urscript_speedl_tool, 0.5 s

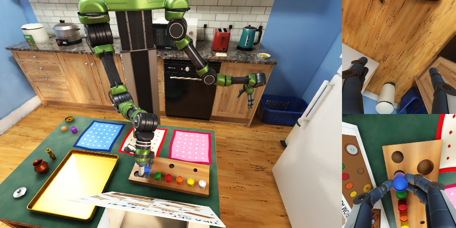R -112 660 418, 0 100 0, 20 0 98, 21, tips 0 -19 145, 12 20 146, -12 19 147. L 580 762 1095, 0 100 0, -32 0 95, 126, tips 0 75 145, 12 -74 147, -12 -74 147. Base. Camera 1534, 0 63 78, 100 0 0

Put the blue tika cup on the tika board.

speedl(in_tool([0.001, 0.000, 0.008, 0.00, 0.00, 0.00]), a=5) # right
rq_move(242) # right
set_thumb([0.000, 0.000, 0.000]) # right
set_index([0.000, 0.000, 0.000]) # right
set_middle([0.000, 0.000, 0.000]) # right
speedl(in_tool([0.000, 0.000, 0.000, 0.00, 0.00, 0.00]), a=5) # left
rq_move(0) # left
set_thumb([0.000, 0.000, 0.000]) # left
set_index([0.000, 0.000, 0.000]) # left
set_middle([0.000, 0.000, 0.000]) # left
set_base([0.000, 0.000, 0.000])
